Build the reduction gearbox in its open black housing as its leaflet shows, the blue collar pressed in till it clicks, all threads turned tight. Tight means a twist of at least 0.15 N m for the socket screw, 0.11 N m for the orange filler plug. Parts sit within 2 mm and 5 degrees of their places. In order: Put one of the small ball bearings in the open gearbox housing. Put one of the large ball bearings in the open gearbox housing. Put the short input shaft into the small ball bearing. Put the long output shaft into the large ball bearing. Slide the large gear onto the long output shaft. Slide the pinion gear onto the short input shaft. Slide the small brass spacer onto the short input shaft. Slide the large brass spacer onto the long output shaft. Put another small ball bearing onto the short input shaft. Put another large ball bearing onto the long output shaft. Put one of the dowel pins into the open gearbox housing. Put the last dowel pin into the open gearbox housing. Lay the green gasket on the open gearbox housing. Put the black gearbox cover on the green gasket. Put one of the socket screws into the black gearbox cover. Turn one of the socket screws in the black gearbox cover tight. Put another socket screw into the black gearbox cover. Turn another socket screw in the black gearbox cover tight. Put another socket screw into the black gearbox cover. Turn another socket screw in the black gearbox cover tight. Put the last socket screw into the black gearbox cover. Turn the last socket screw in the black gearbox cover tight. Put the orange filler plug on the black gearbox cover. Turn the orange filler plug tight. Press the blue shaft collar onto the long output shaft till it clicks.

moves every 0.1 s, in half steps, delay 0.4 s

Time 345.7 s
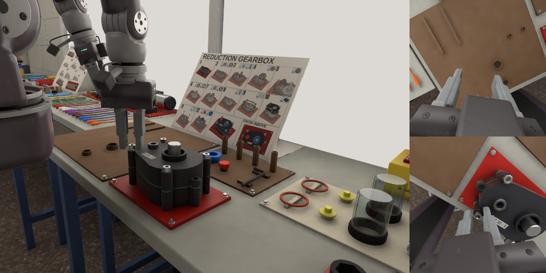C517 R468552389500600500597500523022e457428368 L433534460529595504512500401057e390424424

R502498499500384500500
R502500499500382500500
R499500498500384500500
R499498498500382500500
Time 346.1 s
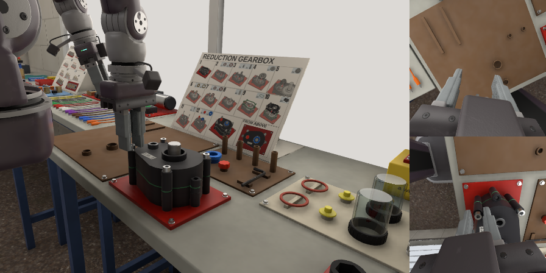C517 R468552389500600500543500590022e457428368 L433534460529595504512500401057e390424424

R499498498500392500500
R499498498500434500500
R499500498500476500500
hold
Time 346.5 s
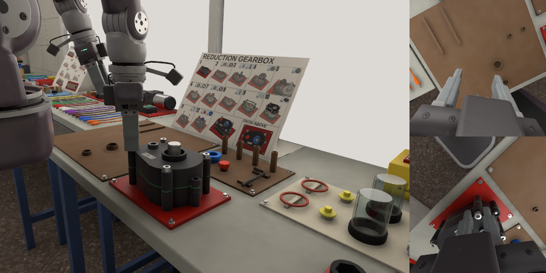C517 R468552389500600500456500590022e457428369 L433534460529595504512500401057e390424424

hold
R499498498500548500479
R499498498500594500500
R500498500500608500500
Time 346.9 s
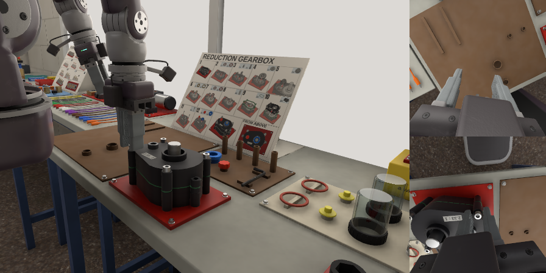C517 R468552389500600500423500564022e457428369 L433534460529595504512500401057e390424424

R500498500502608499500
R500498500502608499500
R500498500500610500500
R500498500500610500500
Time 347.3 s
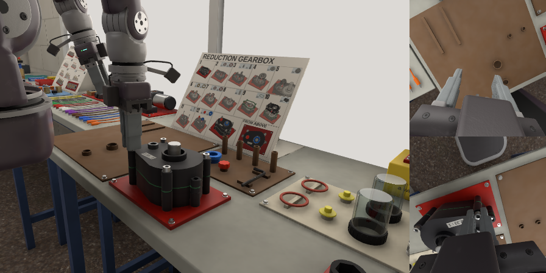C517 R468552389500600499460500592012e457428369 L433534460529595504512500401057e390424424

R500498500500608500500
R500498500500608500500
R500498500500610500500
R500498500500608500500
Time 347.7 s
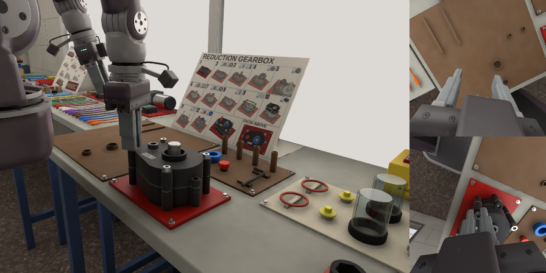C517 R468552389500600500541500591012e457428368 L433534460529595504512500401057e390424424

R500498500502608499500
R500498500502608499500
R500498500500608500500
R500498500500608500500
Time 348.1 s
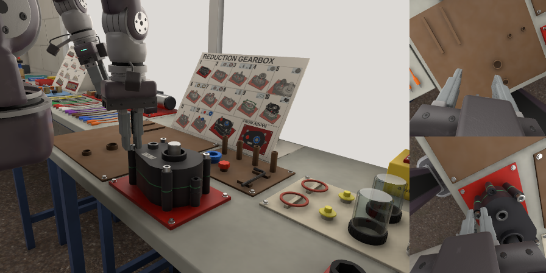C517 R468552389500600499595500531012e457428369 L433534460529595504512500401057e390424424

R500498500502608499500
R500498500502608499500
R500498500502610499500
R500498500500608500500
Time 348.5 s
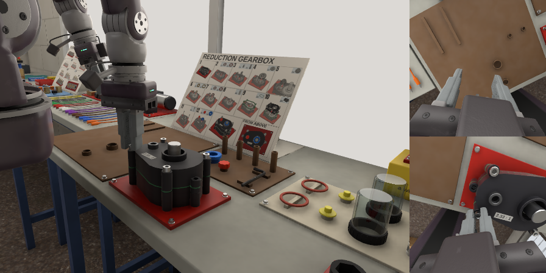C517 R468552389500600499587500451012e457428368 L433534460529595504512500401057e390424424

R500496500500608500500
R500496500502610499500
R500496500502610499500
R500496500502608499500
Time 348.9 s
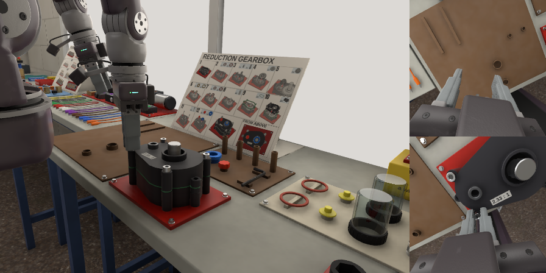C517 R468552389500600499522499402012e457428368 L433534460529595504512500401057e390424424

R500496500502608499500
R500496500502610499500
R500496500502608499500
R500496500502608499500
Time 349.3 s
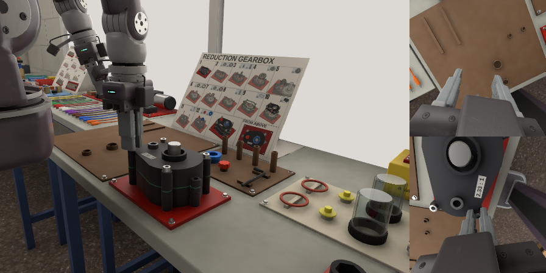C517 R468552389500600499443499418012e457428368 L433534460529595504512500401057e390424424

R500496500500602500500
R500496500500564500500
hold
hold
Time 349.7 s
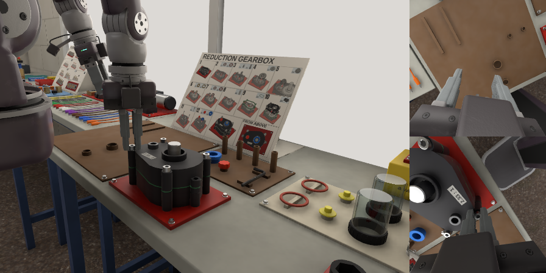C517 R468552389500600500401500487012e457429368 L433534460529595504512500401057e390424424

hold
R500496500502450499510
R500496500500400500509
R498498497499384498500
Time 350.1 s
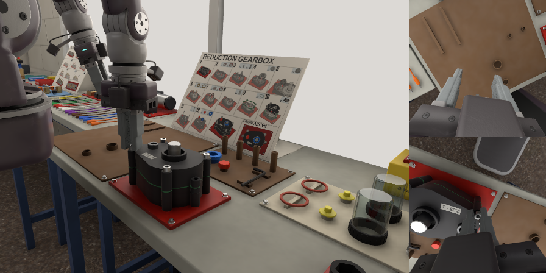C517 R468552389500600499403500526012e457429368 L433534460529595504512500401057e390424424

R498500497500382500500
R499500498500382500500
R500498497500384500500
R499498498498382501500
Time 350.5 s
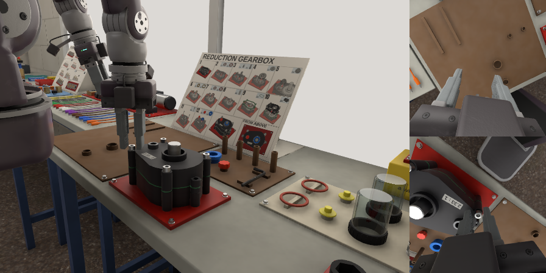C517 R468552389500600499402500478021e456428368 L433534460529595504512500401057e390424424

R499500498498382501500
R499500498500382500500
R499498498500384500500
R499498498500382500500
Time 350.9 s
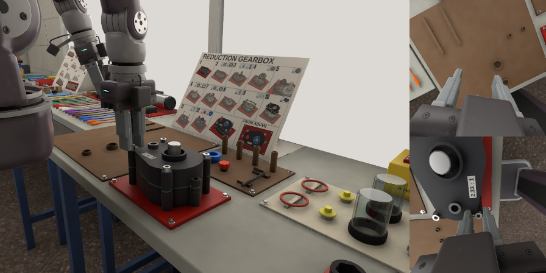C517 R468552389500600500456500410021e457428368 L433534460529595504512500401057e390424424

R499500498498382501500
R500500497498382501500
R500498497500384500500
R499498498500384500500
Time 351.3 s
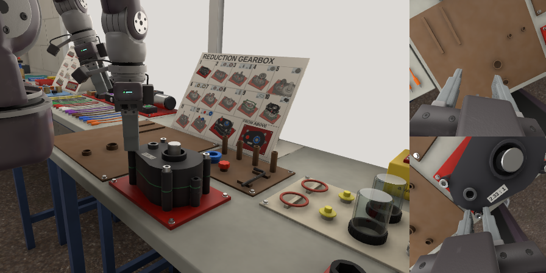C517 R468552389500600500543500410021e457428368 L433534460529595504512500401057e390424424

R499498498500382500500
R499498498500382500500
R500498500500384500500
R500500500500384500500
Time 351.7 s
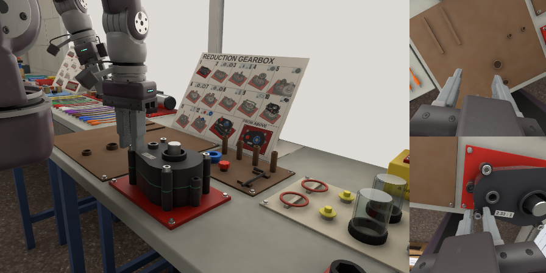C517 R468552389500600500597500477021e457428368 L433534460529595504512500401057e390424424

R499500498500382500500
R499498498500384500500
R499498498500382500500
R499498498500384500500
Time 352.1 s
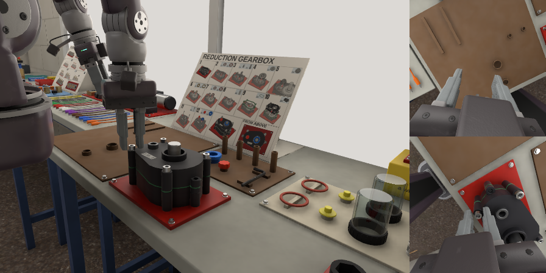C517 R468552389500600499578500562021e457428369 L433534460529595504512500401057e390424424

R500498497500384500500
R500500497500384500500
R499500498500390500500
R499498498500434500500
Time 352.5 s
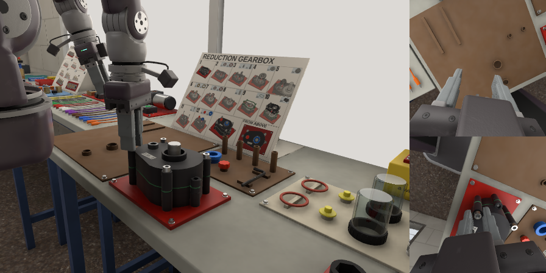C517 R468552389500600499500501600021e457428369 L433534460529595504512500401057e390424424

R499498498500478500500
hold
hold
hold
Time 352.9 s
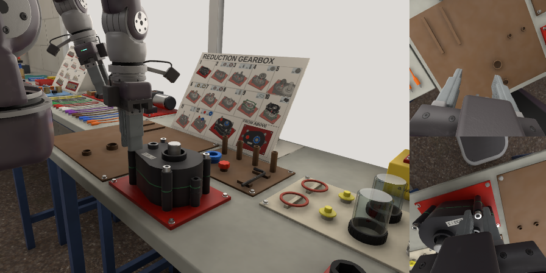C517 R468552389500600499427501568021e457428369 L433534460529595504512500401057e390424424

hold
R499500498
R500500497
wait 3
R499500498500550500479
R499500498500600500500
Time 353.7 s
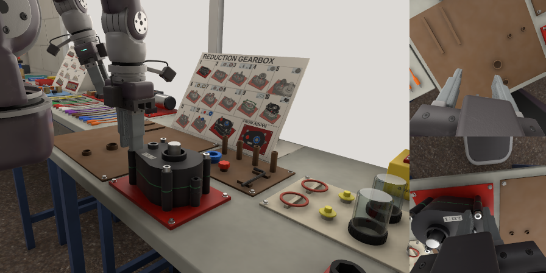C517 R468552389500600499424501565021e457428369 L433534460529595504512500401057e390424424

R500498500502614499500
R499498498502616499500
R499498498500618500500
R499498498500616500500
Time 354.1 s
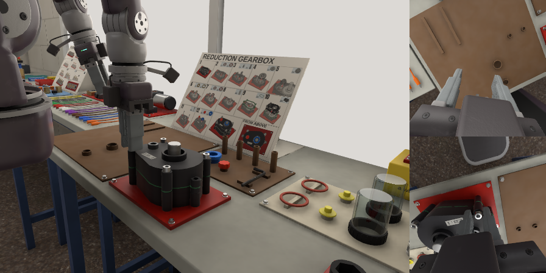C517 R468552389500600499453501588012e457428369 L433534460529595504512500401057e390424424

R500498500500616500500
R500498500502616499500
R500498500502618499500
R500498500500616500500
